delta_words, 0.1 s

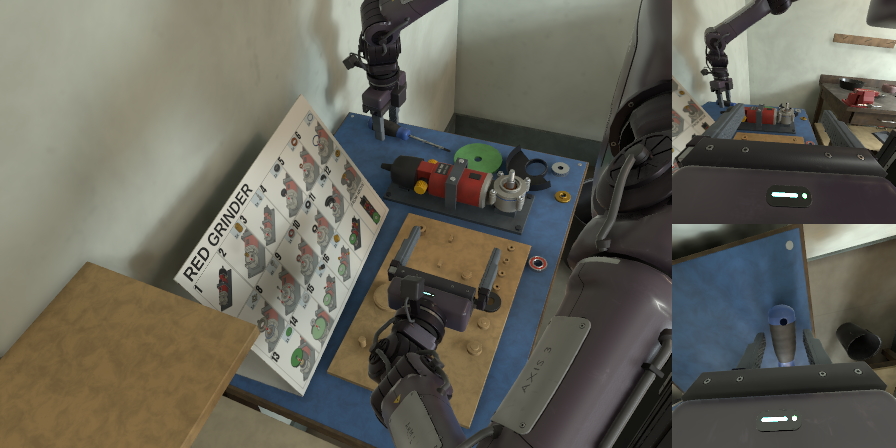R 13 880 1048, 0 100 0, 55 0 83, 53. L 92 695 546, 44 0 90, 90 0 -44, 110. Base. Camera 898, -9 75 66, 99 12 0

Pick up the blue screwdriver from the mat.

R right 0 close 40 L right 0
